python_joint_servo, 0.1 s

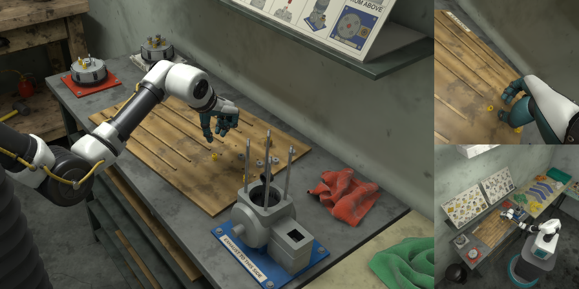R joints 26 9 86 8 -75 2, 574 -297 100, 0 0 -100, 100 -4 0, 22, tips 15 28 125, 24 65 125, 7 66 126, -10 40 66, -21 39 59. Torso joints 449. Base. Camera -129 -847 759, 62 48 -61, 61 -79 0
arm.servo_j([0.448, 0.163, 1.508, 0.140, -1.313, 0.027])
arm.gripper.move(0.022)
arm.move_thumb(0.015, 0.028, 0.125)
arm.move_index(0.024, 0.065, 0.125)
arm.move_middle(0.007, 0.066, 0.126)
arm.move_ring(-0.010, 0.040, 0.066)
arm.move_little(-0.021, 0.039, 0.059)
torso.move(0.449)
base.move(0.000, 0.000, 0.000)

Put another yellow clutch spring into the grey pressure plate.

arm.servo_j([0.425, 0.140, 1.425, 0.123, -1.201, 0.009])
arm.move_thumb(0.015, 0.028, 0.124)
arm.move_index(0.023, 0.065, 0.125)
arm.move_ring(-0.010, 0.040, 0.065)
